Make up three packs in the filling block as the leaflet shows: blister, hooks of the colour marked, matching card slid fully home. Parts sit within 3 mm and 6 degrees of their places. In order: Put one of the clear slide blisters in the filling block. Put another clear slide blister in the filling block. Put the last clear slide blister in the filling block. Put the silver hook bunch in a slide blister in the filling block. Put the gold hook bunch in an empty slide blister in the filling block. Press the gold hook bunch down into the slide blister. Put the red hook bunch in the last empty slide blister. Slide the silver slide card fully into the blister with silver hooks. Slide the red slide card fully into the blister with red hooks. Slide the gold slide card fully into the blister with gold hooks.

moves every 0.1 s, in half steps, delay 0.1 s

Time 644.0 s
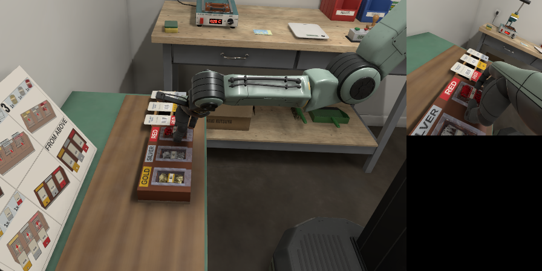C537 R488636435474597500500500600017t522530629i523579631m508553582r487550573e592576418

Rt500499500i500501500
Rt500498500i500501500
Rt500496500i499506500m500500503r500499503
Rt500498500m500500505r500499505
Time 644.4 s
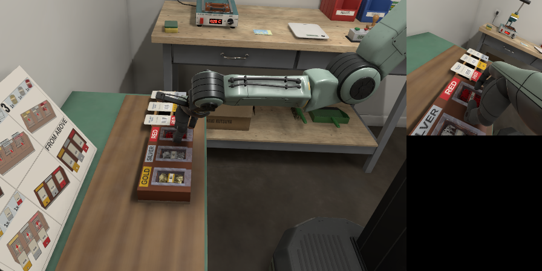C537 R488636435474597500500500600020t522528629i523581631m508553582r487549574e592576418

Rm500500506r500499505
Rm500500504r500500503
Rm500500503r500500502
hold
hold
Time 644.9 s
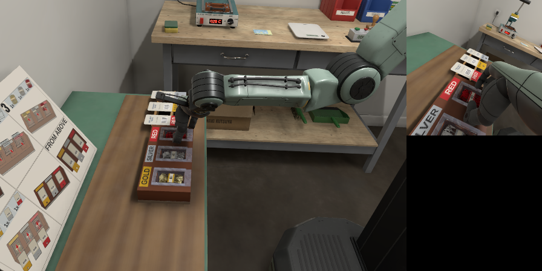C537 R488636435474597500500500600023t522527629i522585631m508553589r487548579e592576418

R500486500
R500470500
R500464500
R500466500
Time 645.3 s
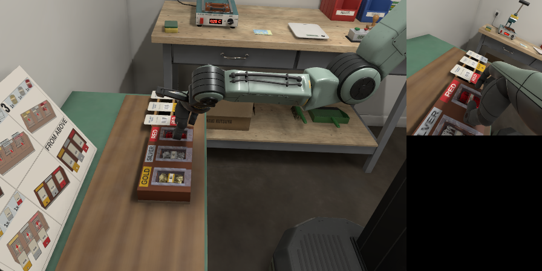C537 R488631435474597500500500600023t522527629i522585631m508553589r487548579e592577418

R500478500
hold
hold
hold
Rt500498504i499504506
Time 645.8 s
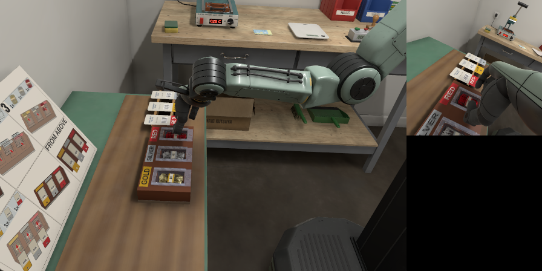C537 R488628435474597500500500600023t522527629i522585631m508553589r487548579e592577418

Rt500488515i497517516
Rt500476519i497530517
Rt499467513i499532509
Rt498473504i501520502
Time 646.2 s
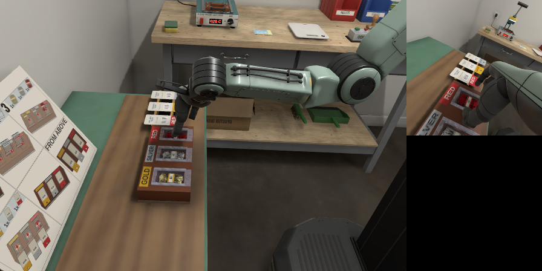C537 R488628435474597500500500600063t522503648i519616649m508553589r487548579e592577418

Rt498485499i501508500
Rt498494499i500502500
hold
R499500502t500506501i500499500
R501500507496502500500t500510501i500495501
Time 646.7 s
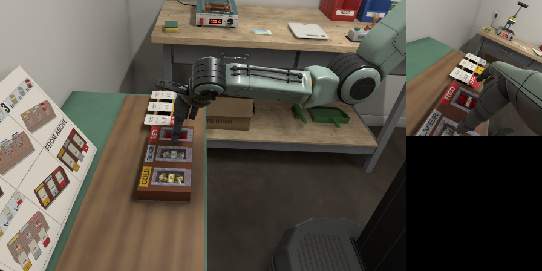C537 R488628435474597500500500600082t519487647i520625649m508553589r487548579e592577418

R502502512494506500500t500512501i500492501
R503502514494508500500t500511500i500491501
R502502516491508501500t500510500i500490500
R505502526487512501500t500511500i500490500
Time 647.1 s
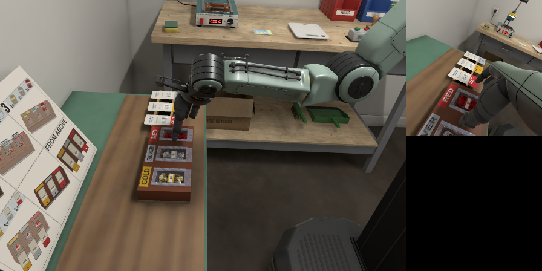C537 R489628437474596497504505600062t520502649i520615650m508553589r487548579e592576420

R507502535483518499500t500511500i500490500
R505502539480520501500t500511500i500490500
R505504541480520501500t500510500i500489500
R508506542478522500500t500509500i500489500
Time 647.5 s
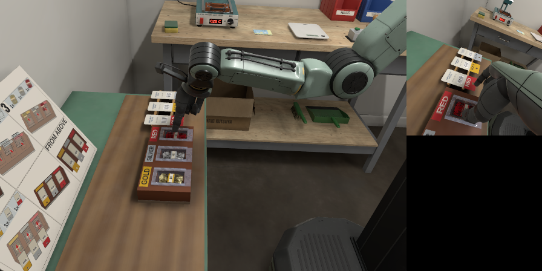C537 R490629444472595487518518597042t520515649i520601650m508553589r487548579e590575425

R510506545476526501500t500509500i500489500
R511504548478526502500t500509500i500489500
R510504550478524502500t500509500i500489500
R508506549475526503500t500509500i501489500
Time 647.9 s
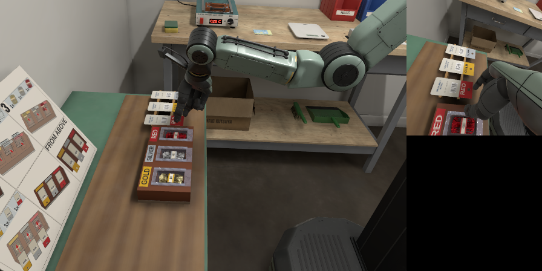C537 R492630454468592477535535587024t520526649i520587650m508553589r487548579e589574433

R509506547476526501500t500510500i501489500
R510504545478526502500t500501500i500498500
R510506545478526502500t500504499i500496499m500500497r500500498
R510506545478526502500t500501500i500498500m499500500r500500501
